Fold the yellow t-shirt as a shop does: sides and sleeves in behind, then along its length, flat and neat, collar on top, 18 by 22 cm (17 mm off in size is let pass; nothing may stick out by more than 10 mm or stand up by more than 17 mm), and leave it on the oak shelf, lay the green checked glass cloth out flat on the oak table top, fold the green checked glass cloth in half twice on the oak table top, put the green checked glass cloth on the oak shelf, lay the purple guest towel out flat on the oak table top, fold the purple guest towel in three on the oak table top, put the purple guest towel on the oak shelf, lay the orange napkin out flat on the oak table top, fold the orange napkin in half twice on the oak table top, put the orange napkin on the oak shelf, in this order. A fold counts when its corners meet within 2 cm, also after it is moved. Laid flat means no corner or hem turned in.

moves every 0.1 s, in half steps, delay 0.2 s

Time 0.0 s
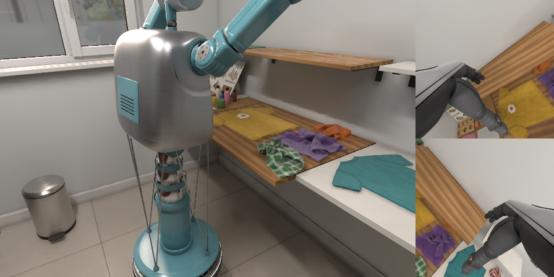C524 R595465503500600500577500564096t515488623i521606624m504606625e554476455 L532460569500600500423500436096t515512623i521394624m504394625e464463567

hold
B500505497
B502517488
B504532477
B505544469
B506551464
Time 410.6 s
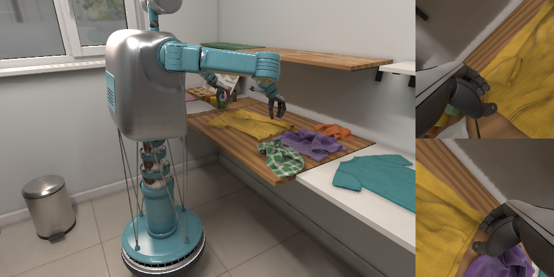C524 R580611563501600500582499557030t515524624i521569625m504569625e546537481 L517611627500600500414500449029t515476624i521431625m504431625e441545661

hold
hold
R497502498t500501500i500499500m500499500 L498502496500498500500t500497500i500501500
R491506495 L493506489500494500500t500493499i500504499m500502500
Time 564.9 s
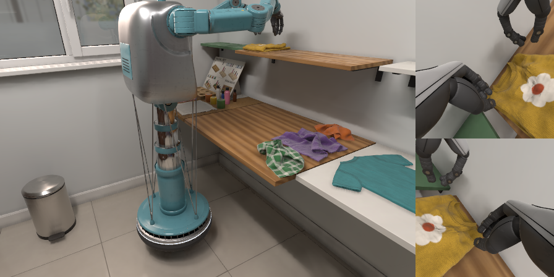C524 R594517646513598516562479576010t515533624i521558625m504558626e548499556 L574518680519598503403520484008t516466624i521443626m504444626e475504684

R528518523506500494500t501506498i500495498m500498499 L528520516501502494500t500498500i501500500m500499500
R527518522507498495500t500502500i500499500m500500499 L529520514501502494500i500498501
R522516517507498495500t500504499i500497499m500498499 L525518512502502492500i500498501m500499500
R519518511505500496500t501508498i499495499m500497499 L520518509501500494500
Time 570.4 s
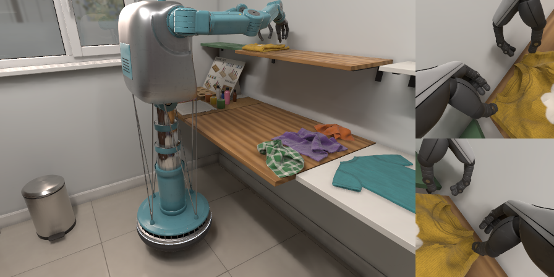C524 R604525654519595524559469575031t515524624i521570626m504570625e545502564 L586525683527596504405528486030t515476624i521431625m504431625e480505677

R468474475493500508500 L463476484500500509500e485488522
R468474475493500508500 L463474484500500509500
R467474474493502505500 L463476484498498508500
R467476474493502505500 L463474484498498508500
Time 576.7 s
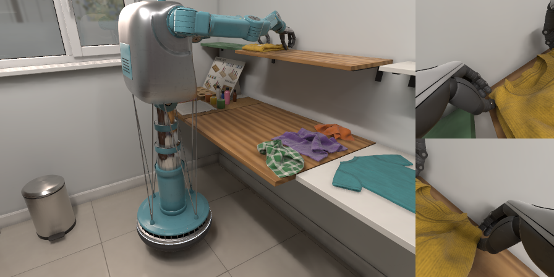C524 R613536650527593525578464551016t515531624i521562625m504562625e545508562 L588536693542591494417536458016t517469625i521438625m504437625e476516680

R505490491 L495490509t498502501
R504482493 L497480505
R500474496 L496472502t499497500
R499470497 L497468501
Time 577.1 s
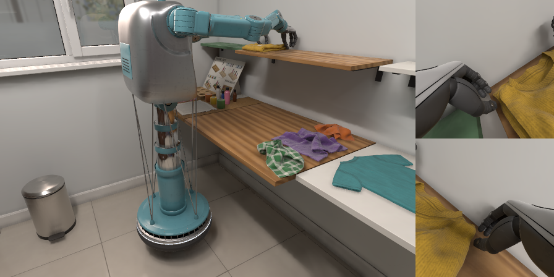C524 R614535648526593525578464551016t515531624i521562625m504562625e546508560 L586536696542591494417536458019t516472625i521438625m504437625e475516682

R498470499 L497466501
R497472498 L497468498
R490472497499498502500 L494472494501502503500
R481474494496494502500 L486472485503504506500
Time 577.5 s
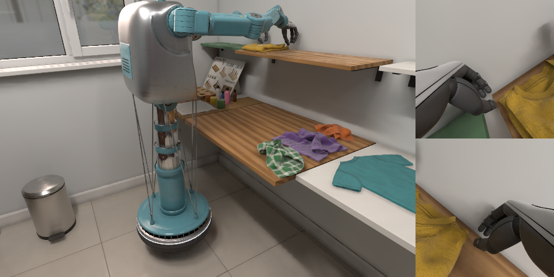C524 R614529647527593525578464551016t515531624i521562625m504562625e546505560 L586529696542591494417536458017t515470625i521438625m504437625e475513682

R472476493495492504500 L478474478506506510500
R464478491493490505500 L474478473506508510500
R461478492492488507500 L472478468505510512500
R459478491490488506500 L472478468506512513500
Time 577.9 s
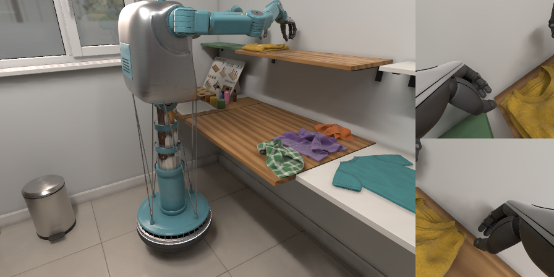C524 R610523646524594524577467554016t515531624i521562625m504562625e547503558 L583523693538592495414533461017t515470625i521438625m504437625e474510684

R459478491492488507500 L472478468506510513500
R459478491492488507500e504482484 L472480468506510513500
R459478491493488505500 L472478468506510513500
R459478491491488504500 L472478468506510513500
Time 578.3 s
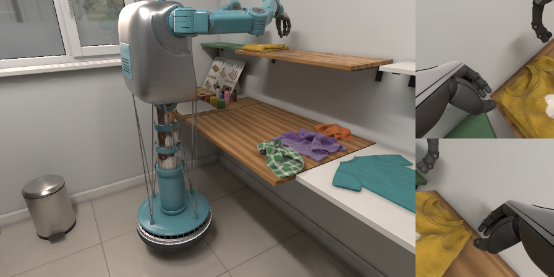C524 R601519644518596519573473563016t515531624i521562625m504562625e548501554 L576519686530595497409527469016t515470625i521438625m504437625e473508686

R458480492490488506500 L470478467506510513500e498476503
R461480492492488507500 L472478468506510513500
R464480491492490507500 L474480469505510512500
R472486493493492505500 L482486476504508509500
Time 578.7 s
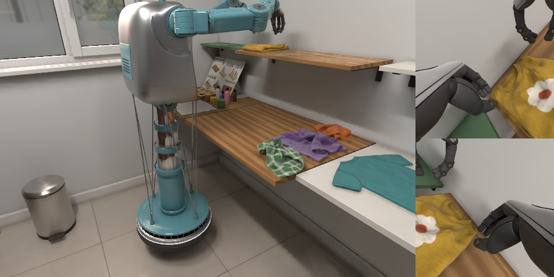C524 R592514641513598514568480571016t515531624i521562625m504562625e549497552 L570514679521598500405520477016t515469625i521438625m504437625e473504686

R481490496496494502500 L487490486503504506500
R489494499 L494496494
hold
hold
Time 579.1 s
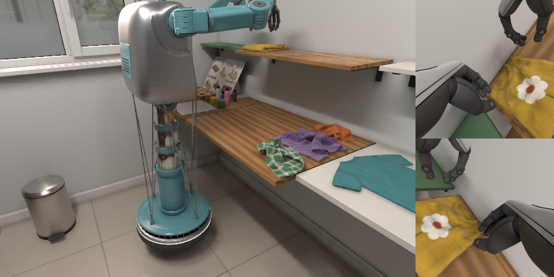C524 R586511640510599511564486576016t515531624i521562625m504562625e549495551 L565511675514599503403514483016t515469625i521438625m504437625e473501686

L500500500
Rt500498500i500502500m500501500 Lt500501500i500498500m500499500
R498502496499500502500t500493500i500508500m500507500 L496500500t500506500i500493500m500493500
R497502489t500488500i500513500m500512500 L489502499499500502500t500509500i500491500m500491500
R493504473499502502500t500485500i500515500m500515500 L476504498
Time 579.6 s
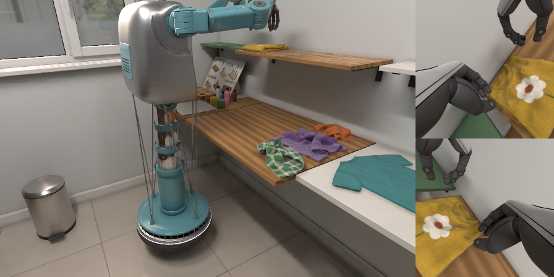C524 R585511640509599511564486576016t515531625i521562625m504563625e549495551 L565511674514599503402514483017t515470625i521438625m504437625e473501686

R485506454496504502500 L462506499500498504500i500496500
R479506440495504504500 L448506498499496506500
R477508432494504506500 L439508498498496508500
R477510427494504506500 L437508497498496508500
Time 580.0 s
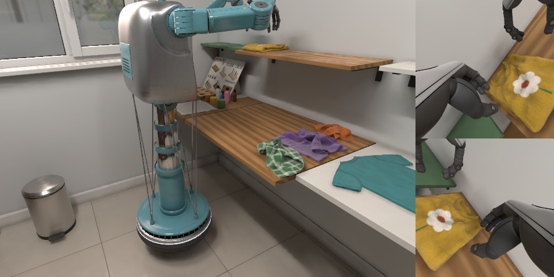C524 R583512634508599509565488575046t515517625i521578626m504577625e550496546 L560512674512599502402512482034t515478625i521429625m504429626e471503689

R477508427494504506500 L437510497498496508500
R476508429494504506500e501500438 L436508496498494508500
R476508429493504505500 L436508496498494508500
R477510427493504505500 L437510497498496508500
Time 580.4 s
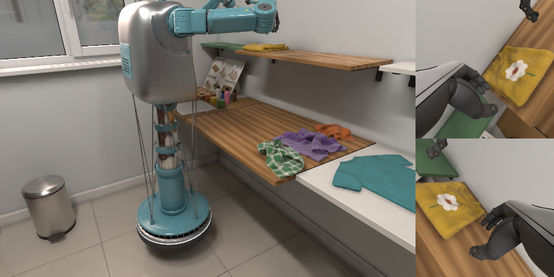C524 R578513619505600506568493573050t515514625i521579625m504579625e552499533 L547513673507600501403507479035t515478625i521428625m504428626e464506695

R479512428494504506500 L439512498498496508500
R483516428497504505500 L444516501499498506500e464506523
R487522430498504503500 L451520502500498504500
R491528431 L455526502
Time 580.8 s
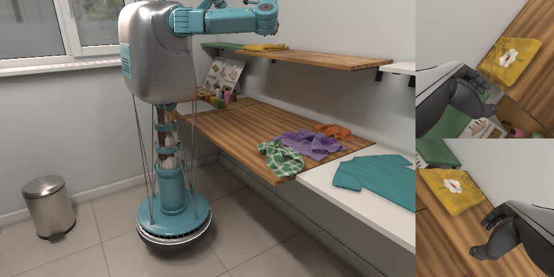C524 R573516603502600501570498571050t515514625i521579625m504579625e551499519 L533516672502600500403502475035t515478625i521428625m504428626e457508699

R494532430497502501500 L457528503
R496534431497502501500 L459532504
R497534432499504502500 L460532505
R497534432 L462532506
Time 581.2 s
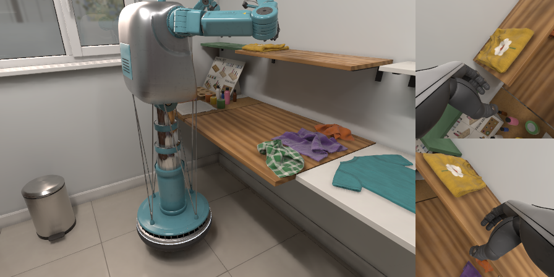C524 R571521588501600500572499570050t515514625i521579625m504579625e547503504 L523521673501600500403501474035t515478625i521428625m504428626e449511703

R497534429500502500500 L462532506
R497534429500502500500 L460532505
R497534432500502500500 L460532505
R497534432500504500500 L460532505
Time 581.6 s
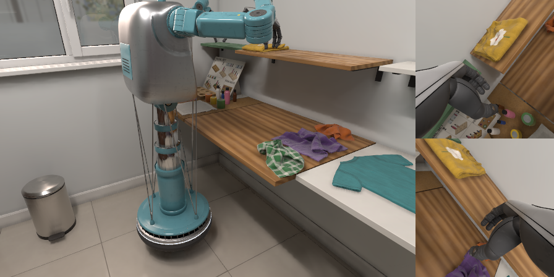C524 R570529573500600500573500568050t515514625i521579625m504579625e539505488 L514528674500600500403500474035t515478625i521428625m504428626e439515706

R498536430 L460532505
R497536429499502502500 L460530505
R496534431499504502500 L460532505
R496534431 L460532505
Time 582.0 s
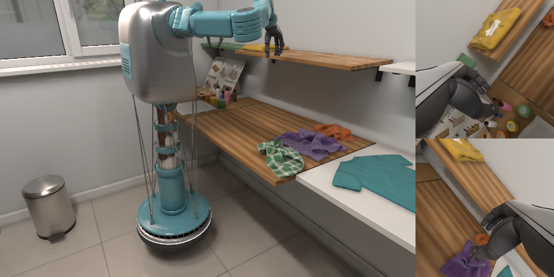C524 R570536558501600500575499567050t515514625i521579625m504579625e526502474 L505535675500600500403500474035t515478625i521428625m504428626e429518708

R497534432500502500500 L460532505
R497532436500502500500 L463530504
R498528443 L468526503
R499520461500502500500e470492488 L477518503
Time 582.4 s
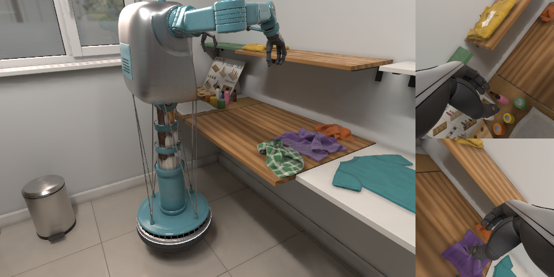C524 R569544543500600500576500565050t515514625i521579625m504579625e513496465 L497541676500600500403500474035t515478625i521428625m504428626e417519709

R499512477 L487510502
R500504488 L495504501
R500502496
hold
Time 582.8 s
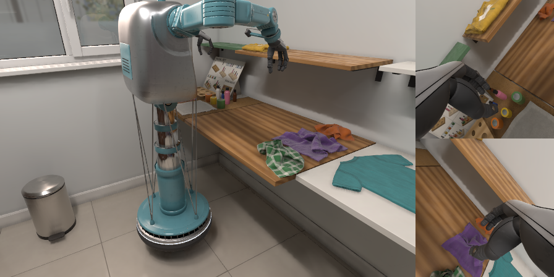C524 R568548534500600500577500564050t515514625i521579625m504579625e505493462 L492545677500600500403500474035t515478625i521428625m504428626e409517709

hold
hold
B496496500
B488487500
B479477500
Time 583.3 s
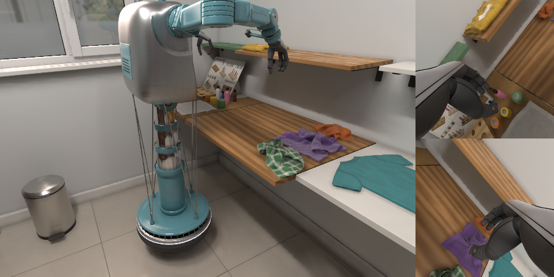C524 R568548533500600500577500564050t515514625i521579625m504579625e505493461 L491545677500600500403500474035t515478625i521428625m504428626e408517709

L499498490 B471468500
L500498493 B464461500
B461457500
B460457500
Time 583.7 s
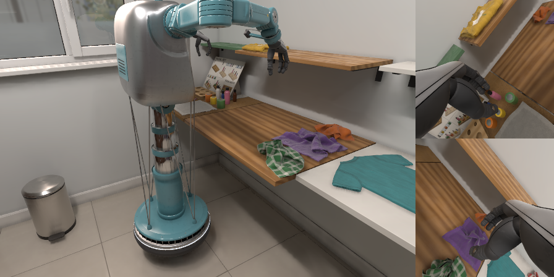C524 R566548522500600500577500564050t515514625i521579625m504579625e502493449 L489546665500600500403500474035t515478625i521428625m504428626e406517697

B462459500
B466463500
B473470500
B481479500
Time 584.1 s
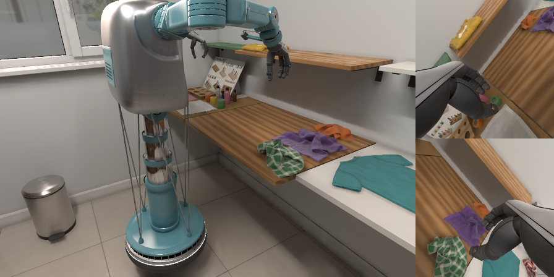C524 R560548496500600500577500564050t515514625i521579625m504579625e496493424 L483545639500600500403500474035t515478625i521428625m504428626e400517672

B490489500
hold
hold
hold
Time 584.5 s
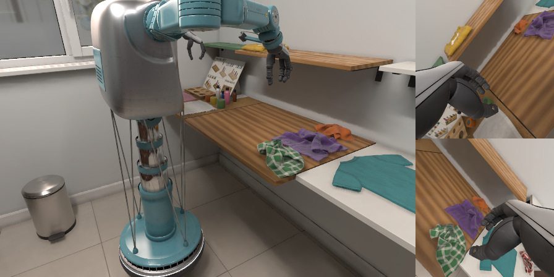C524 R557548482500600501577500564050t515514625i521579625m504579625e493493411 L480545626500600500403500474035t515478625i521428625m504428626e397517658

hold
hold
hold
hold
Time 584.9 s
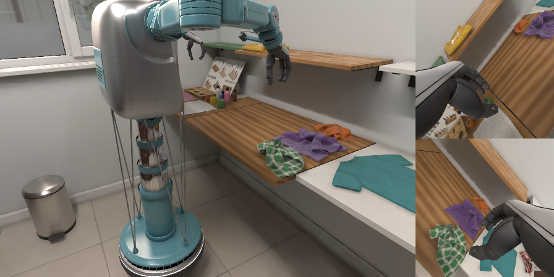C524 R557548483500600500577500564050t515514625i521579625m504579625e493493411 L480546627500600500403500474035t515478625i521428625m504428626e397517659

hold
R500508500e502500501 L500508500e503514499
R500524500e501504503 L500524500e504532500
R500540500e501514505 L502538501e506548501
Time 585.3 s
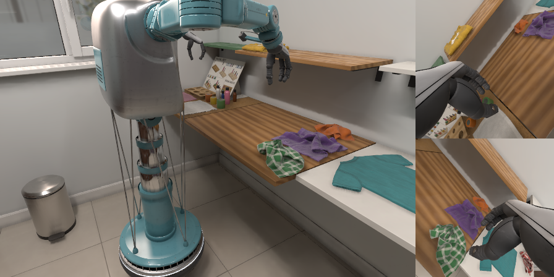C524 R557548483500600500577500564050t515514625i521579625m504579625e493493411 L480546627500600500403500474035t515478625i521428625m504428626e397517659

R502548501e501520505 L502550501e504556500
R502556501e503520506 L500556500e503558499
R500554500e503522506 L501554498e502554501
R501544498e501522505 L500544500e505548503
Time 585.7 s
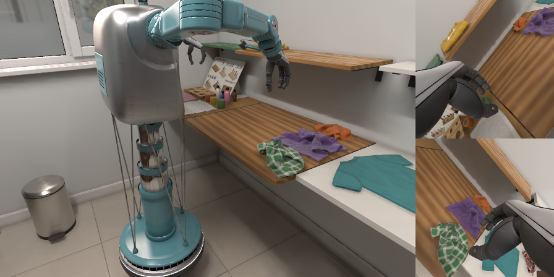C524 R557556483500600500577500564050t515514625i521579625m504579625e494496412 L480553627500600500403500474035t515478625i521428625m504428626e398527659

R500540500e500524507 L502544501499500502500e507546504
R500542500e500524507 L503548502e507548504
R500542500e500522507 L505550503498500503500e507546504
R498538499e500516509 L505548503e507544504
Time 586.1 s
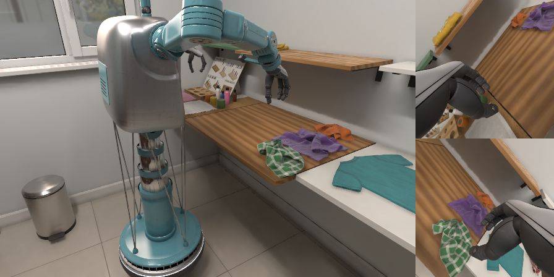C524 R557567483500600500577500564050t515514625i521579625m504579625e494500413 L480564627500600500403500474035t515478625i521428625m504428626e398538659

R498532499e497512510 L503542502498500503500e509542505
R498522499e495508509 L502530501e510536506
R500508500e496500507
hold
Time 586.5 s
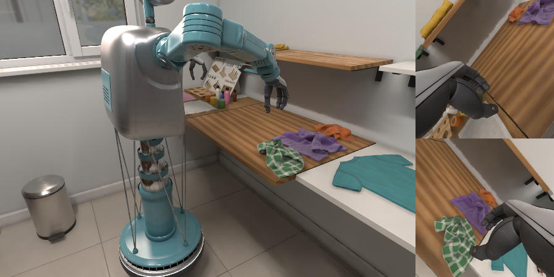C524 R557575483500600500577500564050t515514625i521579625m504579625e494504415 L481574627497600498403497474035t515478625i521428625m504428626e400547660

hold
hold
hold
E497505
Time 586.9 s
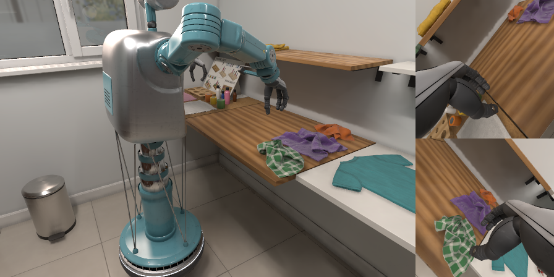C524 R557575483500600500577500564050t515514625i521579625m504579625e493504416 L481576627497600498403497474035t515478625i521428625m504428626e401550661

E482525
E460554
E439581
E432592
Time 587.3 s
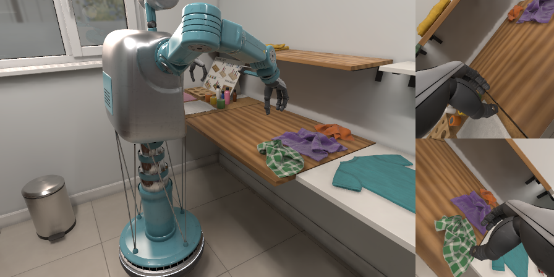C524 R557576483500600500577500564050t515514625i521579625m504579625e493504416 L481576627497600498403497474035t515478625i521428625m504428626e401550661

E441580
E462551
hold
hold
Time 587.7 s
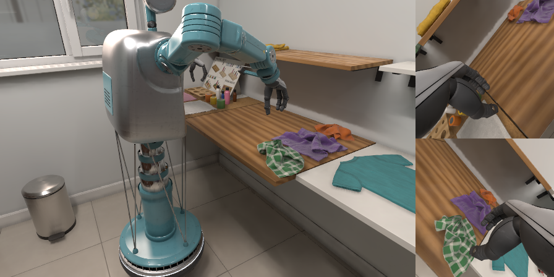C524 R557576483500600500577500564050t515514625i521579625m504579625e493504416 L481576627497600498403497474035t515478625i521428625m504428626e401550661

hold
hold
hold
hold
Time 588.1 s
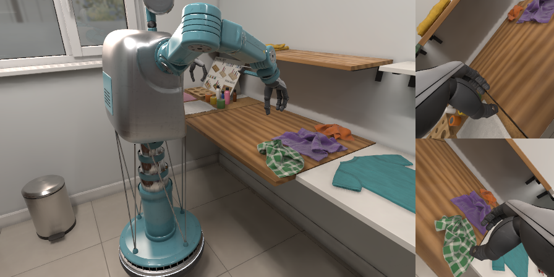C524 R557576483500600500577500564050t515514625i521579625m504579625e493504416 L481576627497600498403497474035t515478625i521428625m504428626e401550661

R500506498t500505500i500497500m500497500
R501516494500502500500t500507500i500495500m500492500
R504534487500504500500i500495500m500495500
R508552479500506500500t500505500i500495500m500495500
R510566475500506500500t500504500i500495500m500496500
R511572471500506500500t500503499i500497499m500499500
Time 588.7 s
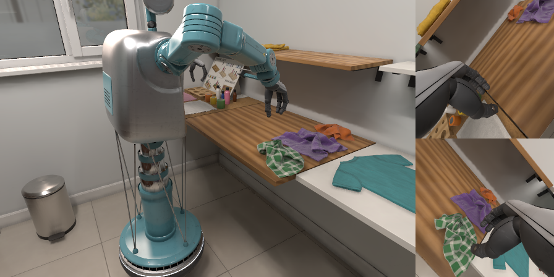C524 R557579482500600500578500563039t515520625i521575626m504573625e494505416 L481576627497600498403497474035t515478625i521428625m504428626e401550661

R511574469500508500500t501514497i500490498m500495499
R511574471498508500500t500503500i500497500m500499500
R511572471498508500500t500510498i500493499m500496499
R511570473500508500500t499494501i500503501m500501501
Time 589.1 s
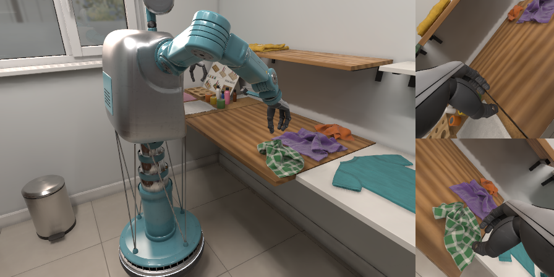C524 R560594476500600501581500559028t516526624i521569625m504570625e497509416 L481576627497600498403497474035t515478625i521428625m504428626e401550661

R508566477500506500500
R507560481500506500500
R507552485
R504546489500504498500i500501500
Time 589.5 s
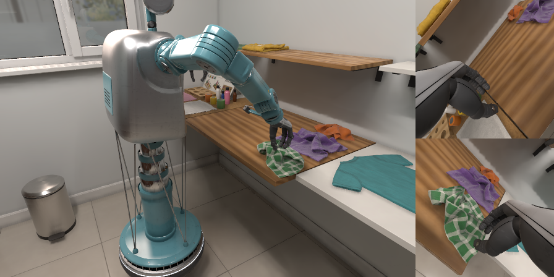C524 R562610470499600500584500555025t515528624i521567625m504569625e502517416 L481576627497600498403497474035t515478625i521428625m504428626e401550661

R502546488498504498500
R504544489498504500500
R504540490500504500500
R503534492500504500500
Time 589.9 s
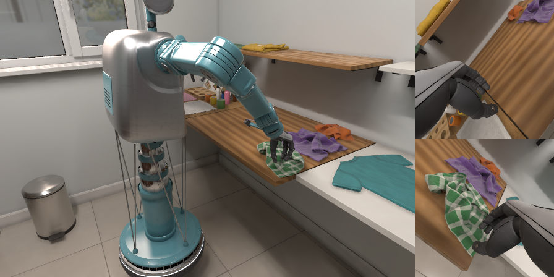C524 R563620467500600500585500552029t515525624i521569625m504569625e504524416 L481576627497600498403497474035t515478625i521428625m504428626e401550661

R503524494
R500514498
hold
R500502500
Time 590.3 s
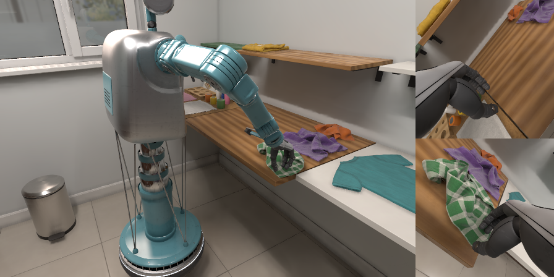C524 R563628466500600500587500550030t515525624i521569625m504569625e507528418 L481576627497600498403497474035t515478625i521428625m504428626e401550661

hold
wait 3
R500502500
R500506500
R500510500
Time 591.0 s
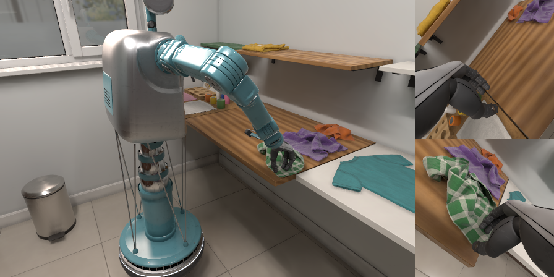C524 R563629466500600500587500550030t515525624i521569625m504569625e507529418 L481576627497600498403497474035t515478625i521428625m504428626e401550661

R500514500
R500514500
R500514500
R500512500
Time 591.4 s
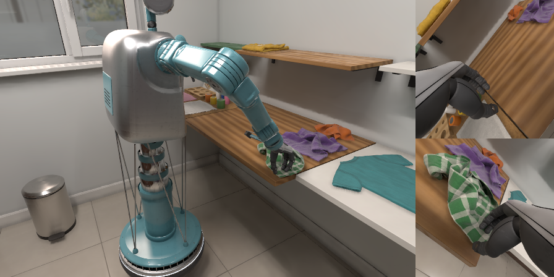C524 R563631466500600500587500550030t515525624i521569625m504569625e508530418 L481576627497600498403497474035t515478625i521428625m504428626e401550661

R500508500
hold
hold
R496504497t500502500i500498500m500498500
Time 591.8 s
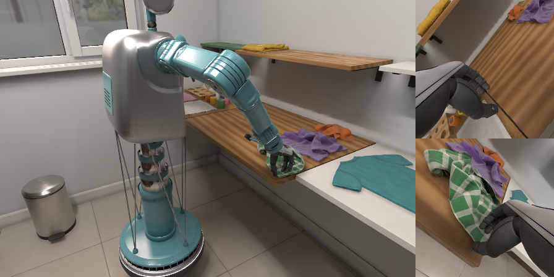C524 R563633466500600500587500550029t515525624i521569625m504569625e509531419 L481576627497600498403497474035t515478625i521428625m504428626e401550661

R493504495t500504500i500496500m500495500
R491504494
R491504494t500504500i500495500m500496500
R493504495t500503500i500495500m500496500
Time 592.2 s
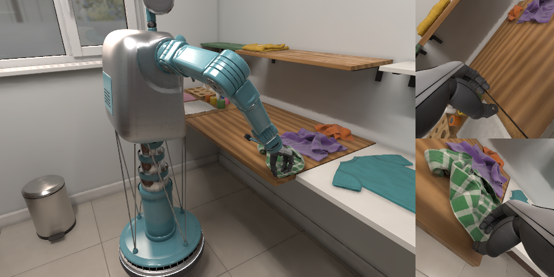C524 R563633465500600500587500550026t515526624i521568625m504567625e508531419 L481576627497600498403497474035t515478625i521428625m504428626e401550661

R491504494t500503500m500496500
R491504494t500503500i500495500m500496500
R491504494t500504500i500495500m500495500
Ri500495500
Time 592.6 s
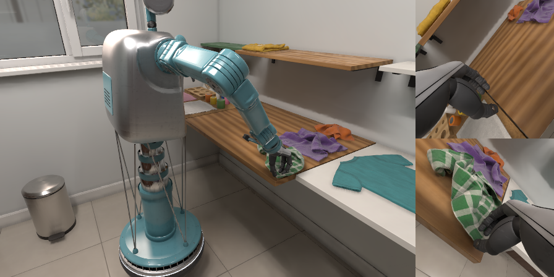C524 R561633465500600500587500550017t515530624i521563625m504562625e508530418 L481576627497600498403497474035t515478625i521428625m504428626e401550661

Rt500504500i500495500m500495500
Rt500504500i500495500m500495500
Rt500504500i500494500m500495500
Rt500504500i500494500m500495500
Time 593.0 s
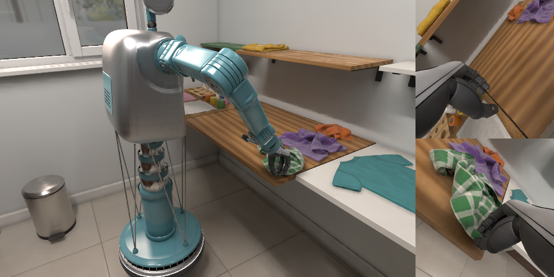C524 R560633464500600500587500550008t515534624i521557626m504557625e507530418 L481576627497600498403497474035t515478625i521428625m504428626e401550661

Rt499504500i500494499m500495500
Rt499505500i500494498m500495500
Rt500502499m500494499
Rt501516494i498488495m500494497
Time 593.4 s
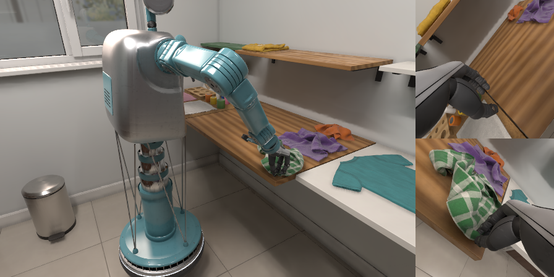C524 R561632464500600500587500550001t516536625i521552626m504552626e507530418 L481576627497600498403497474035t515478625i521428625m504428626e401550661

Rt503530487i497478490m501490494
R498506498t505540479i496472485m501487492
hold
hold
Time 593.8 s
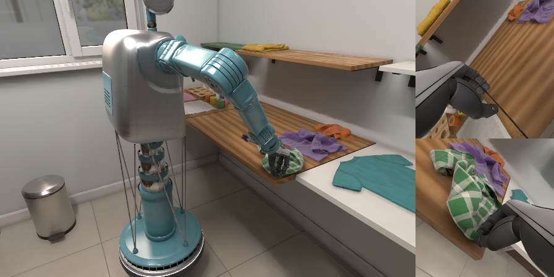C524 R560633464500600500587500550000t515537625i521551626m504549625e507530418 L481576627497600498403497474035t515478625i521428625m504428626e401550661

Rm499488493
hold
hold
hold
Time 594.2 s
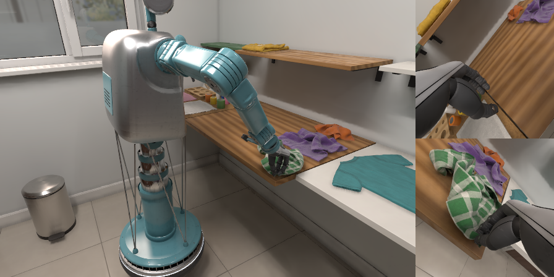C524 R560632464500600500587500550000t516537625i522550626m506549625e507530418 L481576627497600498403497474035t515478625i521428625m504428626e401550661

R500504498
R500500498
R500492500
R502484502
R503476505
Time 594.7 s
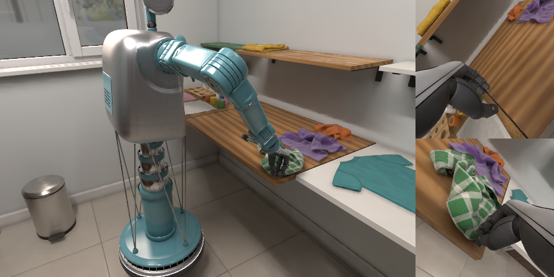C524 R560632464500600500587500550000t516537625i522550626m505549625e507529418 L481576627497600498403497474035t515478625i521428625m504428626e401550661

R503472505
R503470505
R503470505
R502474502
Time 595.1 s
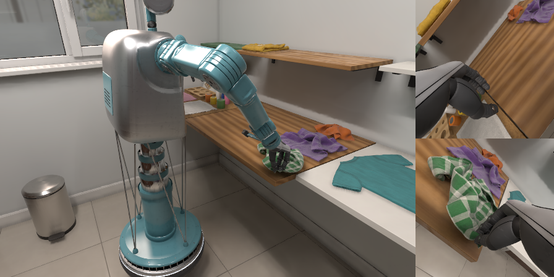C524 R561628465500600500587500550000t516537625i522550626m505549625e506527417 L481576627497600498403497474035t515478625i521428625m504428626e401550661

R502478502
R502486502
R502492502
hold
